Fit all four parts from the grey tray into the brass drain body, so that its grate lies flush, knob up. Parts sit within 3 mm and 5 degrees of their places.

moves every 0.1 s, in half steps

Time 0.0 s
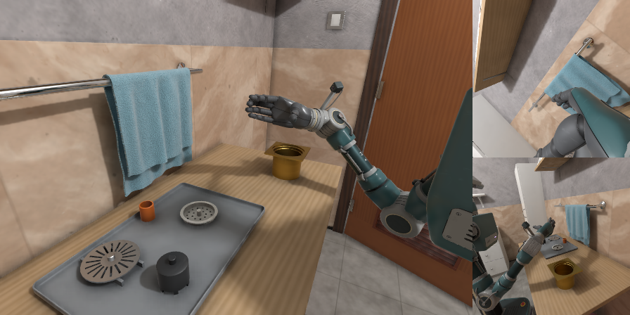C524 R523531402446488417421475555096t515488623i521606624m504606625r487607622l472604602e618601393

R501500497
Re521492519
Re549478547
Re568462566
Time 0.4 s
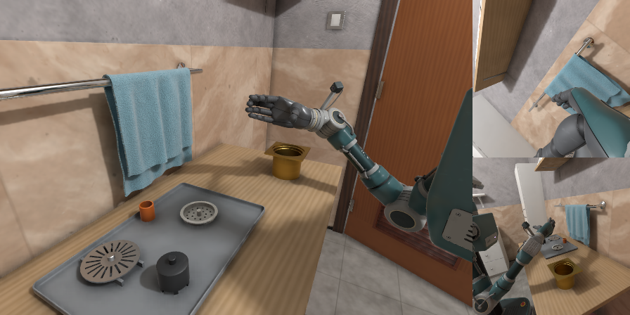C524 R523531402446488417420475555096t515488623i521606624m504606625r487607622l472604602e622599397

Re570452570
Re563448567
Re556444561
Re548444554
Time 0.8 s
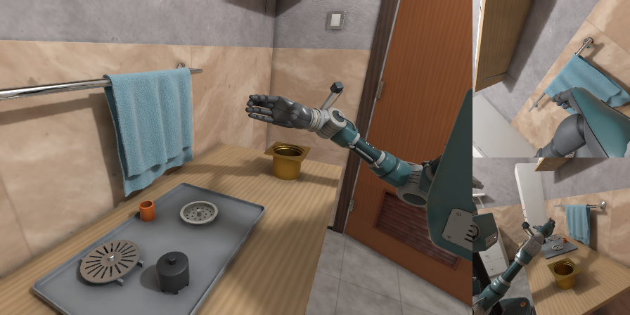C524 R523531402446488417420475555096t515488623i521606624m504606625r487607622l472604602e636589410

Re541444549
Re533446544
Re528450537
Re523454531
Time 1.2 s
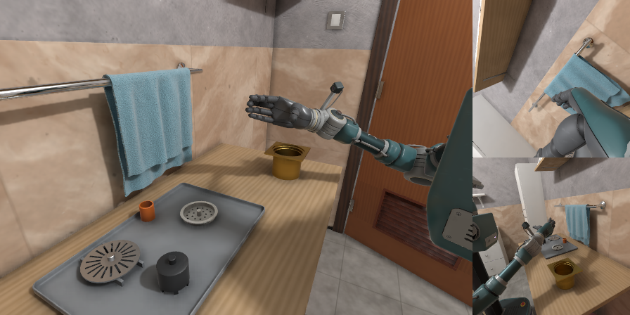C524 R523531402446488417421475555096t515488623i521606624m504606625r487607622l472604602e643577420

hold
hold
hold
B500501501
B498507506
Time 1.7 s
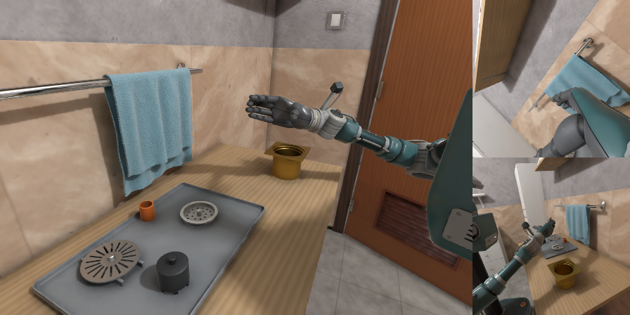C524 R523531402446488417421475555096t515488623i521606624m504606625r487607622l472604602e644574422

R498500496 B495519515
B490532525
B486544534
B483553542
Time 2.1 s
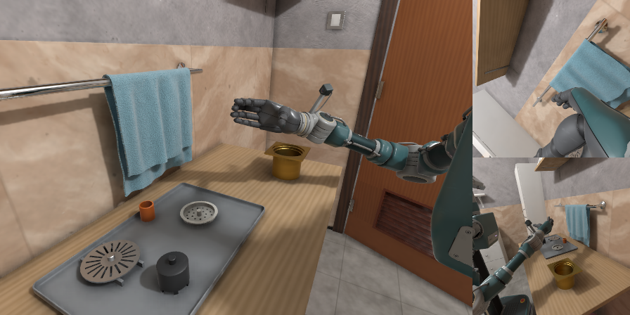C524 R511532387451488413417475550096t515488623i521606624m504606625r487607622l472604602e631574415

B481560547
B479563550
B479564550
B480561549
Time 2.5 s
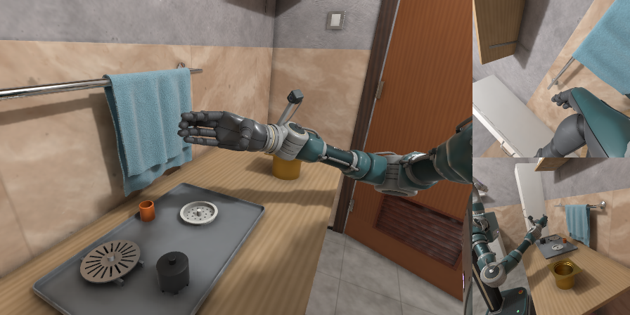C524 R489531350464488407411475538096t515488623i521606624m504606625r487607622l472604602e604574394

B482556545
B484549539
B487540531
B491528522
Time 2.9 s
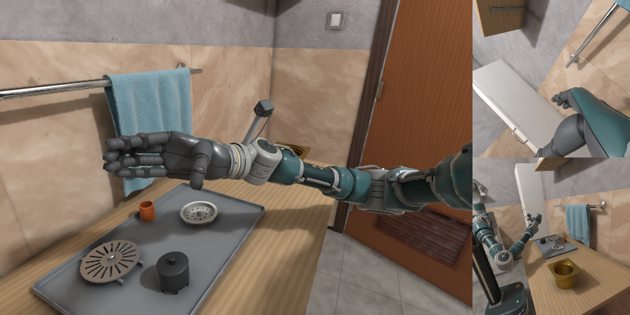C524 R475531318475488404407475527096t515488623i521606624m504606625r487607622l472604602e585574375

B496515513
hold
hold
hold
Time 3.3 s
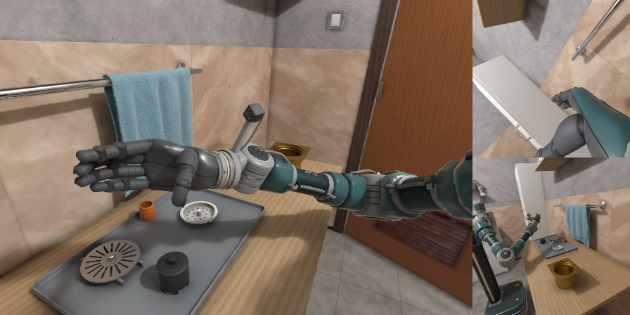C524 R473532312477488403407475525096t515488623i521606624m504606625r487607622l472604602e581574371

R502498495
hold
hold
hold
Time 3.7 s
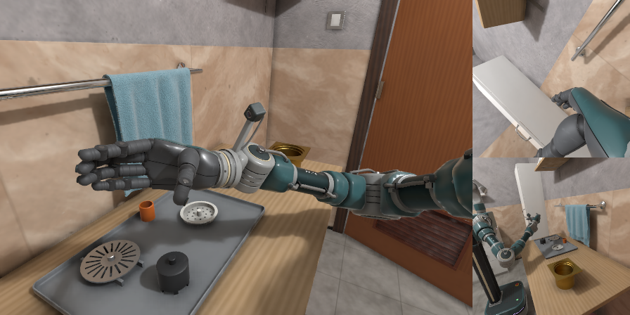C524 R473531312477488403407475525096t515488623i521606624m504606625r487607622l472604602e581574371

hold
hold
Ri499500500m500493500r500499500
Ri497500500m500467494r500480501l501492504
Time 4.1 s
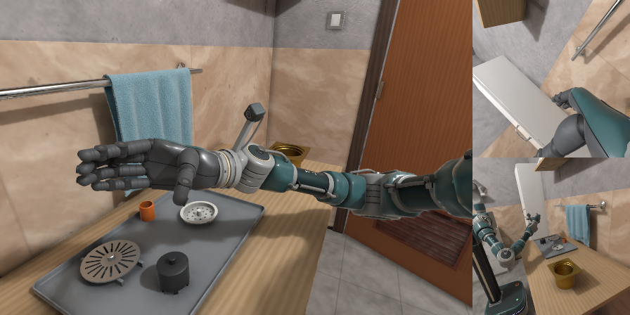C524 R473531312477488403407475525096t515488623i521606624m504602625r487606622l472604602e581574371

Ri495500500m501444473r501448487l503463506
Ri495500500m502448456r502437457l507439486
Rm501471460r502457447l506445457
Rr502485460l505472453
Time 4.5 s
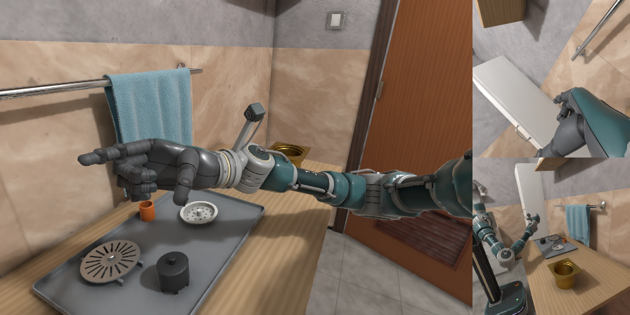C524 R473531312477488403407475525072t515488623i515605624m506544582r489540576l479539578e581574371

Rm501497492r501498486l501496471
Rm501499494r500500498l500501491
Rr500500498l500501497
Rm500501497r500500498l500500498
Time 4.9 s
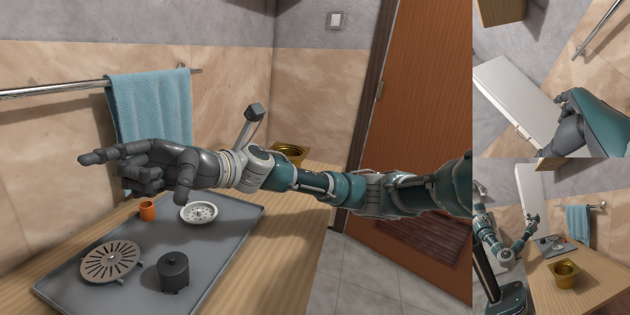C524 R473531312477488403407475525072t515488623i515605624m506543574r490540569l479539560e581574371

R499500498502500499500t500503501i500491502r500500497
R496510505505504493500t500509502i500486502e505486511
R490522512512506485500t500511501i500484501e510472520
R486532521518510477500t500512501i500488500e514452531
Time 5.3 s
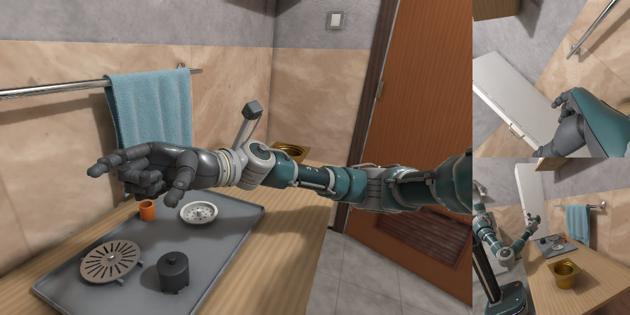C524 R471535314474495404406480527054t515497625i515590626m506544574r490540567l479539559e582571373

R481538528521512471500t500510500i500489500e512428541
R480540531523514470500t500510500i500490500
R480540531523516470500t500510500i500495500
R480540531522516468500t500510500i500496500
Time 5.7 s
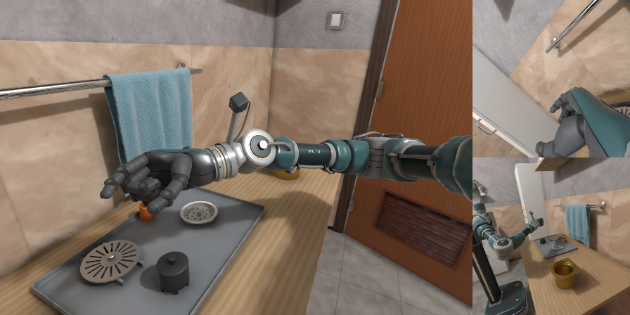C524 R467544321465516408406495535037t515509625i515580625m506544574r490540567l479539559e583555382

R481538532522516468500t500502500i500495500r500500499
R480538535522518468500t501514499i502481497m500500498r500500497l500500498
R480536535522518468500t500501500i500501500m500500501r500500499l501500500
R480534535522518468500t500501499i500502500m500500501l500500501
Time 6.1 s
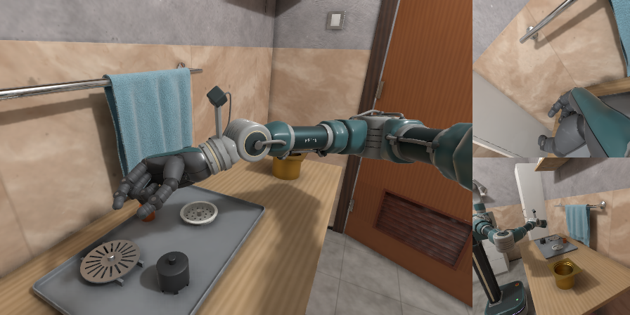C524 R463552328461535415411508544022t516518625i516568624m506544573r490540565l479539558e581543385

R480534535522518468500t499497500i498510501m500500501r500500501
R481534537522520468500i499504500
R483532538523520470500
R483530538523520470500
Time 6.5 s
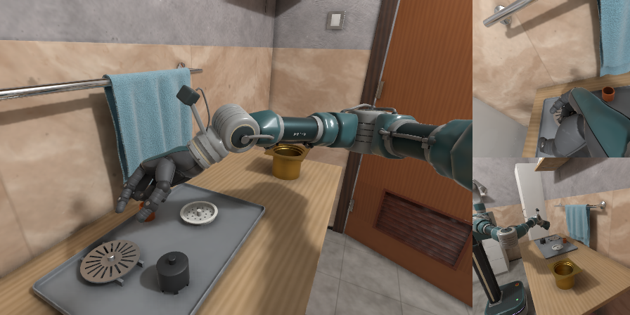C524 R458560338460558429422519560031t515515625i515578625m506544574r490540566l478539560e575540385

R482530540521520471500
R482528540521520471500
R483526542521522471500
R484524544522522473500
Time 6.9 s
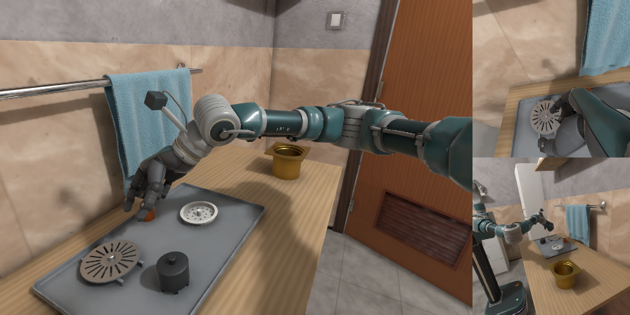C524 R454567348464575444437524574031t515515625i515578625m506544574r490540566l478539560e567537384

R484524544522522473500
R484524544522524473500
R485522546522524473500
R486520548523524475500
